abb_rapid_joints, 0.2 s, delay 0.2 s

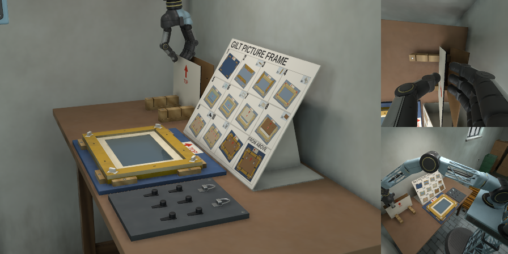R joints -25 71 11 57 -18 48 45, 849 436 191, 11 -1 -99, 99 -8 11, 17, tips 0 -21 176, 30 19 178, 0 19 178, -30 19 178. Torso joints 820. Base. Camera 26 -1308 538, 42 85 -31, 90 -45 0
MoveAbsJ [-25.2,70.7,10.6,57.5,-18.3,48.2,44.6], vmax, fine, tool0;
g_MoveTo 17.3;
Set_thumb [0.0,-21.5,175.7];
Set_index [30.3,19.5,178.0];
Set_middle [0.0,19.1,178.2];
Set_ring [-30.3,19.2,178.3];
Set_torso [819.8];
Set_base [0.0,0.0,0.0];

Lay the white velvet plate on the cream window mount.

MoveAbsJ [-25.4,71.5,10.3,57.4,-18.3,47.3,45.0], vmax, fine, tool0;
Set_thumb [0.0,-21.5,176.3];
Set_index [30.3,19.5,178.5];
Set_middle [0.0,19.3,178.3];
Set_ring [-30.3,19.0,178.3];
